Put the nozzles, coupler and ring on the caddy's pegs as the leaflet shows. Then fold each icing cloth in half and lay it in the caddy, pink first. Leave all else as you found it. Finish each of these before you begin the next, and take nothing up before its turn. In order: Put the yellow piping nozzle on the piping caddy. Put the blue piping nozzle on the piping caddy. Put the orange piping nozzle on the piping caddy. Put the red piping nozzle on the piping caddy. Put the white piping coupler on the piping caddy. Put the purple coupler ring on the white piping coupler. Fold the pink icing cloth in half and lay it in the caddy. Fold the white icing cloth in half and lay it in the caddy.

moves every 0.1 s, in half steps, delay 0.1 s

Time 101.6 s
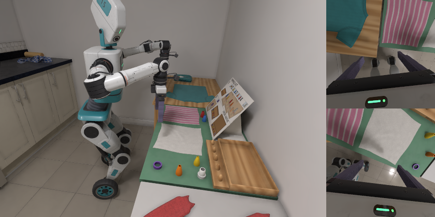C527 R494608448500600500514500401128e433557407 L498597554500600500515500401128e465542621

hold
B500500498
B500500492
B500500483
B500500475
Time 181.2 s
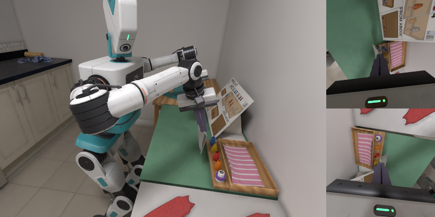C527 R542591389537591518407535512002e460543331 L549591442532593480593465488002e529543531

R582500448497500480500 L580502448499498480500
R586500457496500478500e514508505 L586502457498498478500
R590500466496500478500e521504511 L593502468498498478500
R595500475496500478500 L595502475498498478500
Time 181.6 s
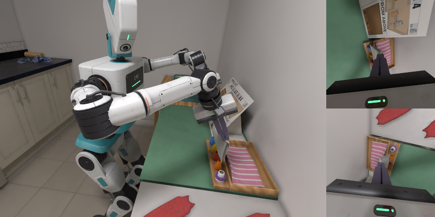C527 R560591378550585517413549510002e461546331 L567590430546587480587452490002e531542519

R596500479497500480500 L596504479501498479500
R596498479499500480500 L598502481501500479500
R594502480498500478500 L598502481498500478500
R592504480498502478500 L594506482498498478500
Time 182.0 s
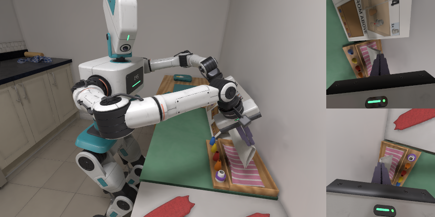C527 R582591372561578516421561509002e469549336 L588590425558579481579439490002e531545512

R581510485499502482500 L583514485499498482500
R569520488498500484500 L572522490500500485500
R560530493498500486500 L560534493499500488500
R550536495499502490500 L550538495499500488500
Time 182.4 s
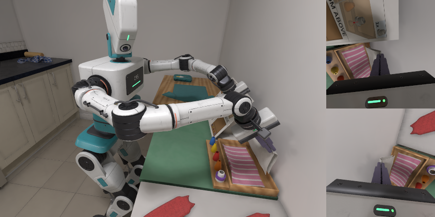C527 R599595369570569515429570508002e477554341 L605594422568571481571430492002e531549504

R538532496500502492500 L541536500499500490500
R529524499498500494500 L531530500
R516514500499500496500 L516518500499502496500
hold
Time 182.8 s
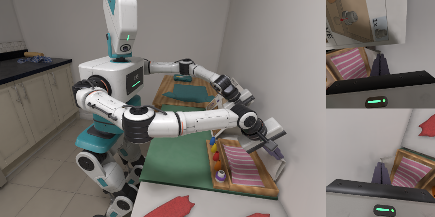C527 R607601368574566514433574507002e482559346 L613601421571567481567427492002e532554501

L501502502
hold
hold
hold
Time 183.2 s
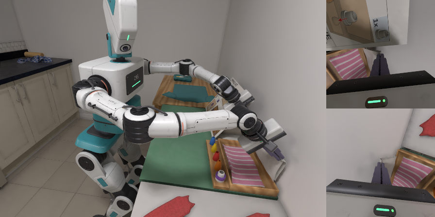C527 R607601368574566514433574508002e483560346 L613601421572567480567426492002e532555502

hold
R500518500 L500520500501498502500
R498540501 L498540501
R492554500501500504500 L492554502501500504500
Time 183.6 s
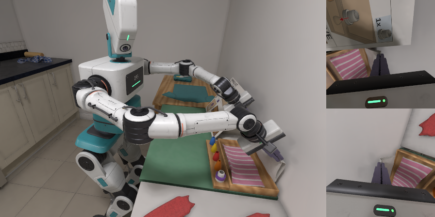C527 R607604368574566514433574508002e483560346 L613604421571568481568427492002e532555501

R480558501502500506500 L480558503502500506500
R466560505500500508500 L466560505502500508500
R454558506501500510500e482504480 L456558505503500510500
R450556507501500512500 L450556507501500512500
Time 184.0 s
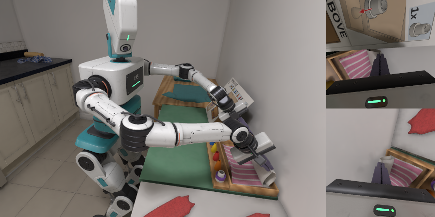C527 R600619369570570514429569509002e479565343 L606619422567572482571431491002e532562503

R450554507501500512500 L448556507502500514500
R448554505501500512500 L450552507501500512500
R448546505501500512500 L450544505503498510500
R448530505503500510500 L448532505503498510500
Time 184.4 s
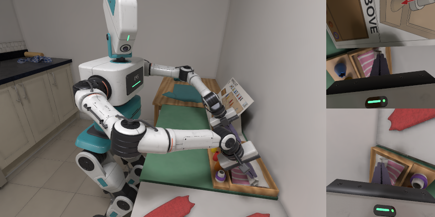C527 R590629370564575515423564509002e476566340 L596629423561577482577436491002e533565506

R450518505502500508500 L450518507502500508500
R456510505 L456510507502500506500
R464506505499500504500 L464506505502500506500e501492510
R478502504 L478502504e501494502
